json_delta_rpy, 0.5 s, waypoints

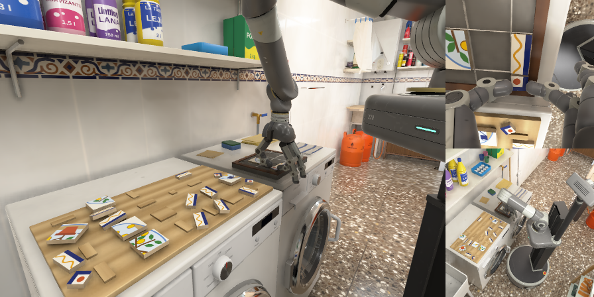R 271 -387 34, 3 -4 -100, -78 62 -5, 19, tips 0 -23 158, 30 95 177, 0 20 161, -30 95 177. Base. Camera 425 402 324, 5 -96 -27, -100 -4 -1

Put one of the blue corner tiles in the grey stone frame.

{"arm": {"position": {"x": 0.0, "y": 0.0, "z": -2.4}, "rotation": {"roll": 0.0, "pitch": 0.0, "yaw": 0.1}, "grip": 0.03, "thumb": {"thumb_x": 0.0, "thumb_y": 3.4, "thumb_z": -1.5}, "index": {"index_x": 0.0, "index_y": -0.1, "index_z": 0.1}, "middle": {"middle_x": 0.0, "middle_y": -5.5, "middle_z": -2.3}, "ring": {"ring_x": 0.0, "ring_y": -0.1, "ring_z": 0.1}}, "base": {"forward": 0.1, "left": 0.0, "turn_left": 0.0}}
